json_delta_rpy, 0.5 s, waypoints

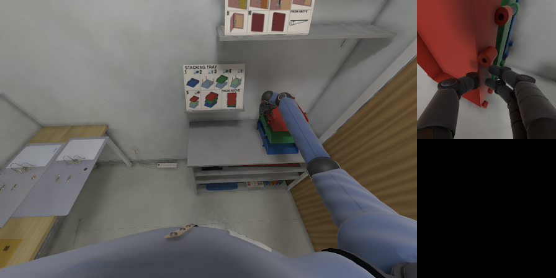R 1069 -327 251, 52 -29 -80, -15 90 -42, 2, tips 0 -14 177, 15 14 178, -15 7 177. Base. Camera 133 5 976, 62 10 -78, 15 -99 0

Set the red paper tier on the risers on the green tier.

{"arm": {"position": {"x": -0.1, "y": -0.3, "z": -1.7}, "rotation": {"roll": -0.5, "pitch": 0.0, "yaw": 0.0}, "grip": 0.24, "thumb": {"thumb_x": 0.0, "thumb_y": -17.2, "thumb_z": -0.5}, "index": {"index_x": 0.0, "index_y": 16.3, "index_z": -0.1}, "middle": {"middle_x": 0.0, "middle_y": 20.5, "middle_z": 0.9}}}
